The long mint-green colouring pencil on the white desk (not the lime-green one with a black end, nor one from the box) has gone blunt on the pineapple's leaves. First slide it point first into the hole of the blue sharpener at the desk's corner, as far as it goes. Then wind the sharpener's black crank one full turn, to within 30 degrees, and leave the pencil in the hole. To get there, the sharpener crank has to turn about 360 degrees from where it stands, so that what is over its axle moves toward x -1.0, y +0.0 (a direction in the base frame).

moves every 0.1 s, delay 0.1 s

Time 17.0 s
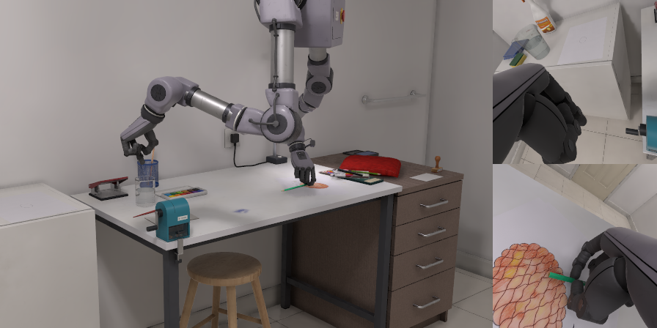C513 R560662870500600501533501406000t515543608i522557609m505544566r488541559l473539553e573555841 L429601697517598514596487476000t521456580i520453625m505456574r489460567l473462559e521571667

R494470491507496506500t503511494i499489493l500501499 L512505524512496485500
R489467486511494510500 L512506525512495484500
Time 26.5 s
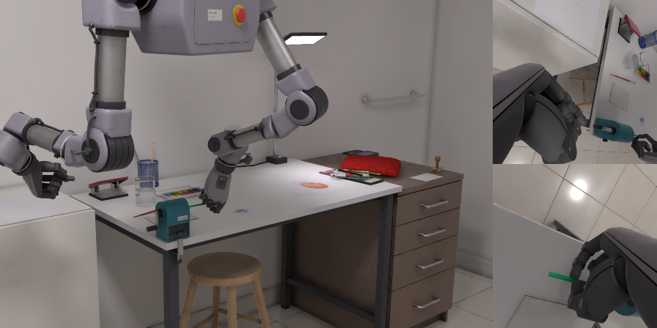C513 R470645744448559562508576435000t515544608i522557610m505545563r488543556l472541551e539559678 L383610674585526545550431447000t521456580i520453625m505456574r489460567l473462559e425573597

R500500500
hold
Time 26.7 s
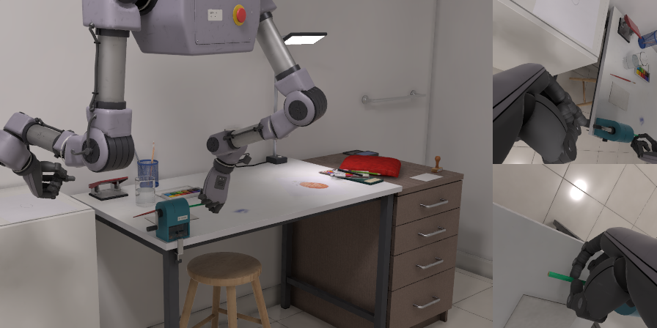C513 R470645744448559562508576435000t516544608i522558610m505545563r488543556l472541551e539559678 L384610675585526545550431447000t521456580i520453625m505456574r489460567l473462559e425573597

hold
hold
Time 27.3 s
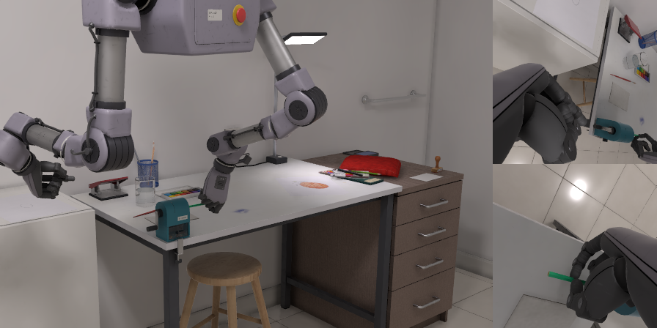C513 R470645744448559562508576435000t516544608i522558610m505545563r488543556l472541551e539559678 L383610674585526546550431447000t521456580i520453625m505456574r489460567l473462559e425573596

Rt501504498i500495498 L507517493504497500500
Rt500499500i500501500 L509524490505496501500
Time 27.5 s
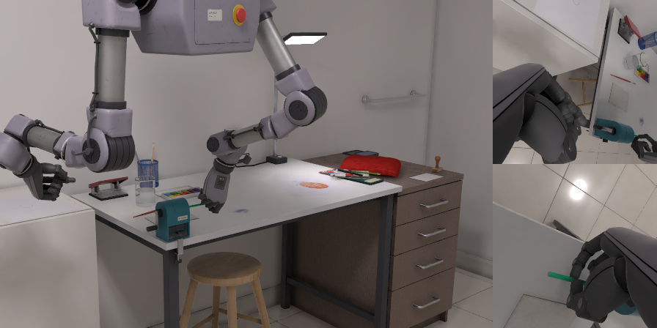C513 R470645744448559562508576435000t515544608i522558610m505545563r488543556l472541551e539559678 L384612673584525547550432447000t521456580i520453625m505456574r489460567l473462559e427573594

R500500499 L511530487507494501500
R500500499t500499500i500501500 L513534485508493501500
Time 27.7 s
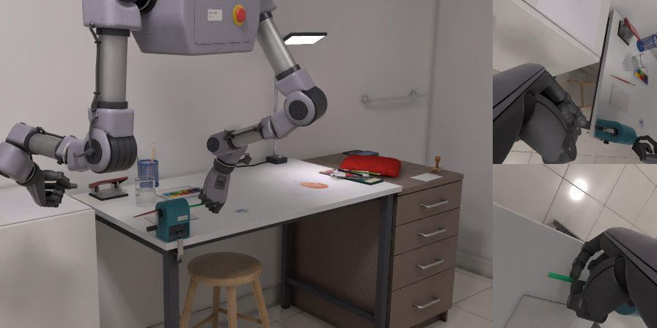C513 R470645744448559562508576435000t515543608i522558610m505545563r488543556l472541551e539559678 L386618671583524551553435446000t521456580i520453625m505456574r489460567l473462559e429572590

Rt500499500i500501500 L514536485508493501500
Rt500497500i500503500 L514536485508493502500
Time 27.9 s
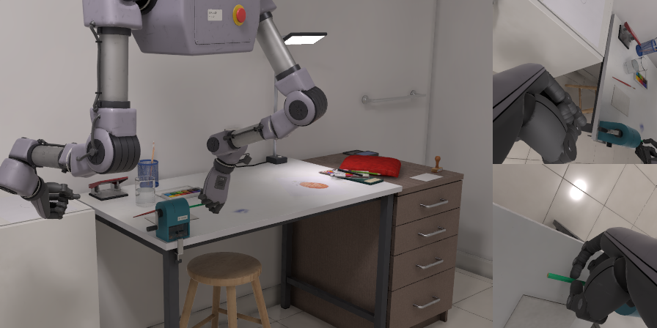C513 R470645744448559562508576435000t515542608i522559610m505545563r488543556l472541551e539559678 L389625668580521556556438444000t521456580i520453625m505456574r489460567l473462559e431572587

R500499499t500491500i500506500m500499503r500499503l500499502 L514536486508493502500
R502498497t500486502i501509500m500498507r500499505l500499504 L514536485508493501500
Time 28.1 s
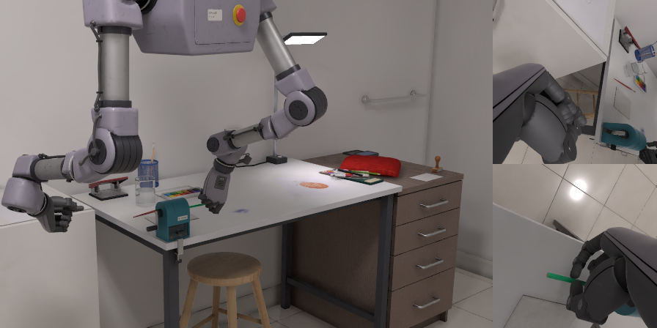C513 R470645744448559562508576435000t515540608i522561610m505545563r488543556l472541551e539559678 L392632666577519561559442443000t521456580i520453625m505456574r489460567l473462559e432571585

R504496495t500485502i501510500m500498507r500499505l500499504 L514536485508493501500
R506493494t500487500i501510499m500499507r500499505l500499505 L514534486507494501500
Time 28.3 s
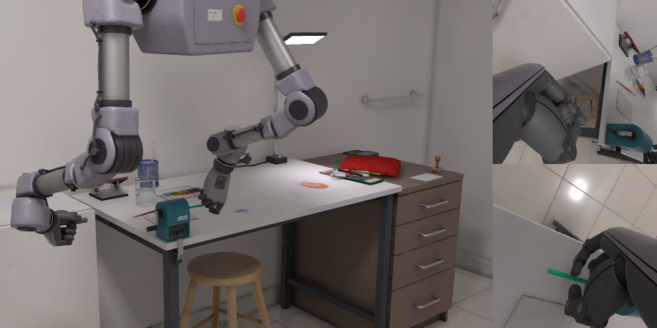C513 R471645743448559562508576435009t515531609i523567610m505544568r488542560l472540554e540559677 L395640663574515566562446443000t521456580i520453625m505456574r489460567l473462559e431571584

R510488492t500489499i501510501r500499505 L513532487507494501500
R515485491t500490500i501510505m500500503r500499504l500499503 L510527489506495501500
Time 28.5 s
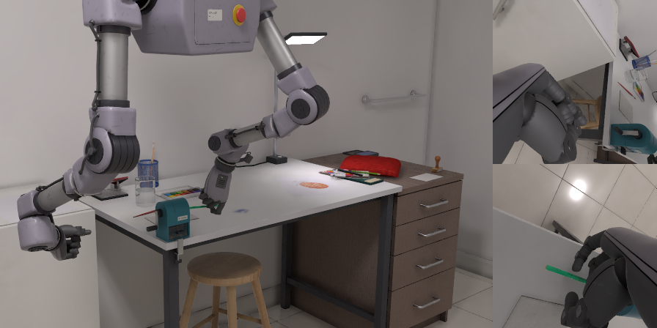C513 R472643742448559562508576435020t515523609i523573610m505543572r489541563l473539556e542557676 L397647660571512570565449443000t521456580i520453625m505456574r489460567l473462559e428571585

R518482491i500505504l500499502 L508521492504497501500
R517482491i500501500 L505513495503498501500
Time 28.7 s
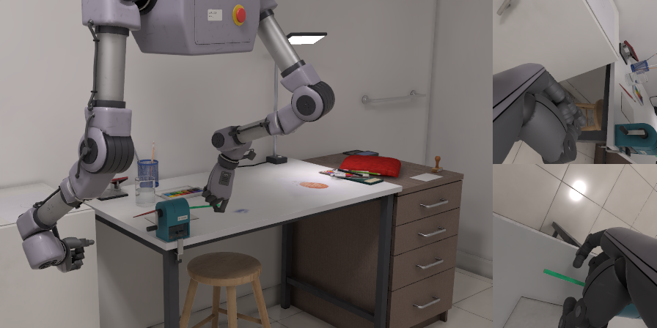C513 R475639740448559562508576435030t515517609i524580613m505543573r489541565l473538558e547553675 L399652658568509573567452443000t521456580i520453625m505456574r489460567l473462559e424572587

R514485493i500498497 L503506498
R509491495 L501502499
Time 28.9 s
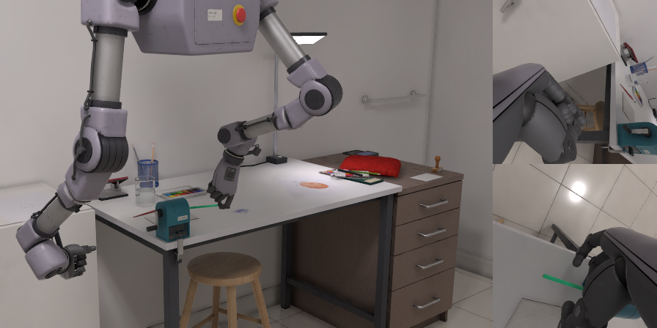C513 R479635738448559562508576435031t515515610i524579613m505543574r489540566l473538559e551549674 L400654657567508574568454443000t521456580i520453625m505456574r489460567l473462559e422572588

R504496498
hold
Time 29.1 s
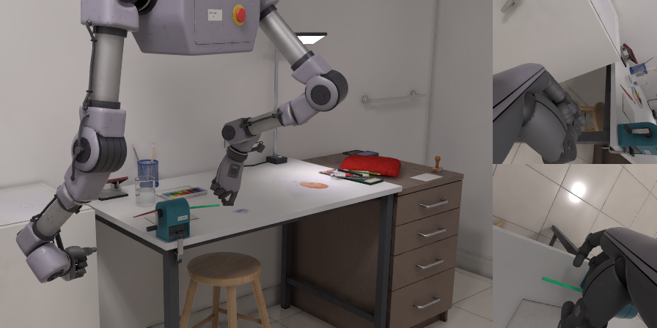C513 R481634737448559562508576435031t515515610i524579611m505543574r489541566l473538559e552548674 L400654657567508574568454443000t521456580i520453625m505456574r489460567l473462559e422572588

hold
hold
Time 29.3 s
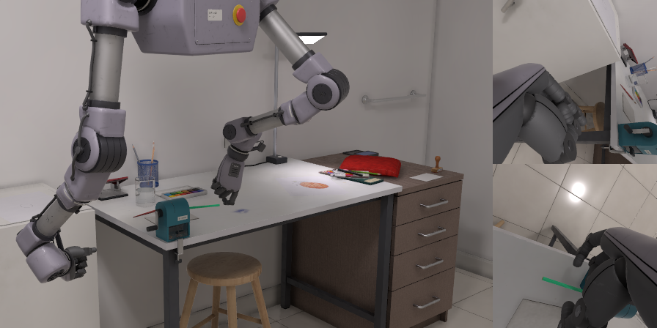C513 R481634737448559562508576435031t515515610i524578611m505543574r489541566l473538559e552548674 L400654657567508574568454443000t521456580i520453625m505456574r489460567l473462559e422572588

B500499500
B501492500
B502478500
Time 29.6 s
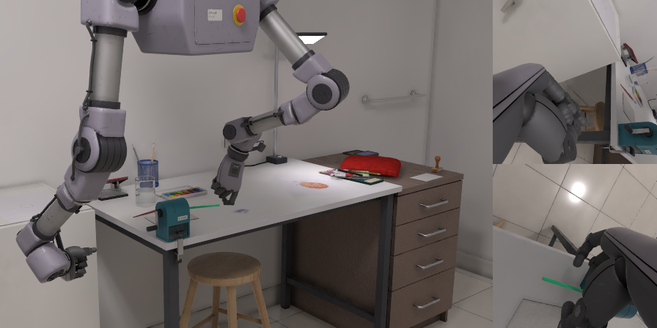C513 R481634737448559562508576435031t515515610i524578611m505543574r489540566l473538559e553548675 L400654657567508574568454443000t521456580i520453625m505456574r489460567l473462559e423572589

R501499502 B503463499
B505450499
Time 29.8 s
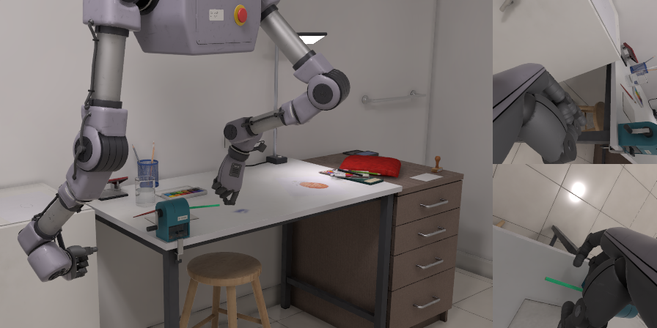C513 R483634741448559562508576435031t515515610i524579611m505543574r489541566l473538559e556548681 L403654661567508574568454443000t521456580i520453625m505456574r489460567l473462559e426572595

B506442499
B506440499
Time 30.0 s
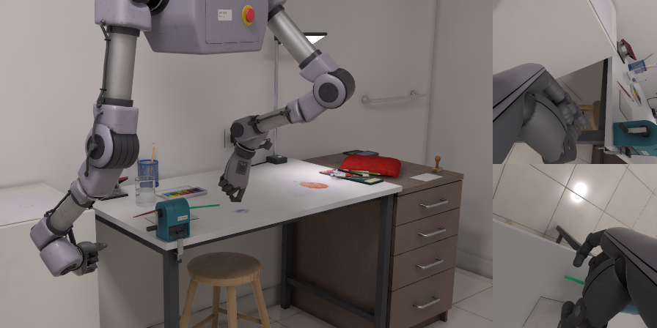C513 R489634751448559562508576435031t515515610i524579611m505543574r489541566l473538559e562548691 L409654671567508574568454443000t521456580i520453625m505456574r489460567l473462559e432572605

B505443499
B504452499
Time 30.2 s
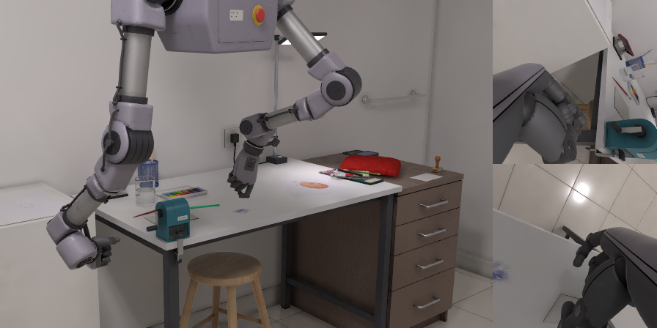C513 R496634763448558562508576435031t515515610i524579611m505543574r489541566l473538559e569548701 L415654683567508574568454443000t521456580i520453625m505456574r489460567l473462559e439572616

B503465500
B502482500
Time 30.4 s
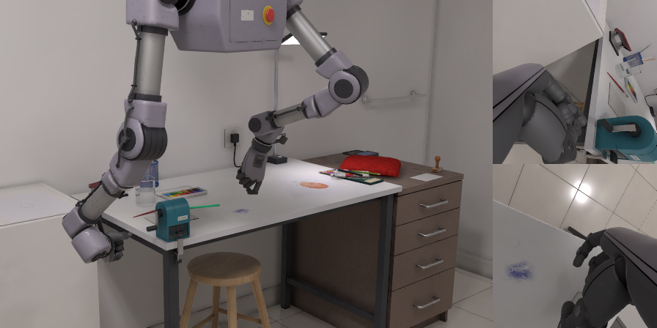C513 R501633771448559562508576435031t515515610i524579611m505543574r489541566l473538559e573548708 L421654692567508574568454443000t521456580i520453625m505456574r489460567l473462559e443572623

hold
hold
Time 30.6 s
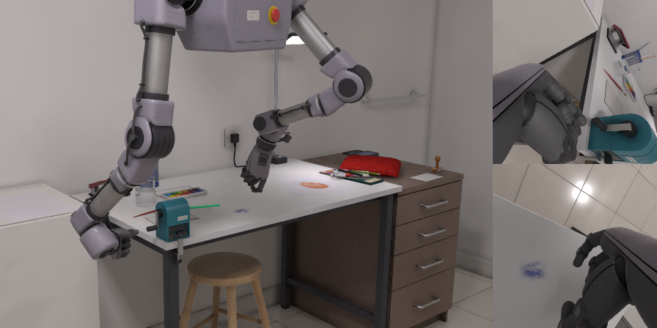C513 R503633774448559562508576435031t515515610i524579611m505543574r489541566l473538559e574548710 L422654694567508574568454443000t521456580i520453625m505456574r489460567l473462559e444572625

hold
hold
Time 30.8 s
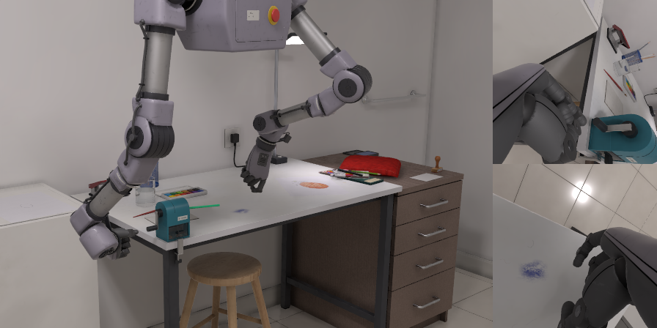C513 R502634773448559562507576435031t515515610i524579611m505543574r489541566l473538559e574548709 L421654693567508574568454443000t521456580i520453625m505456574r489460567l473462559e443572624

hold
hold
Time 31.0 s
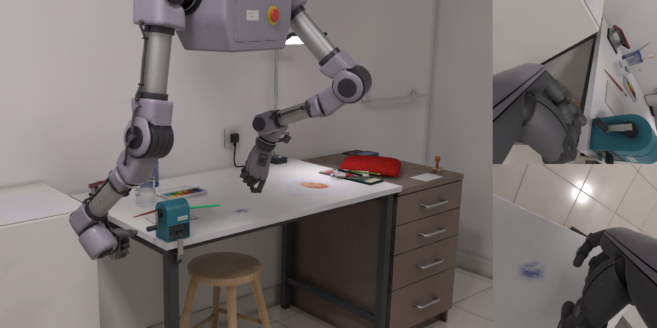C513 R502634773448559562507576435031t515515610i524579611m505543574r489541566l473538559e574548709 L422654693567508574568454443000t521456580i520453625m505456574r489460567l473462559e443572624

hold
L503500503
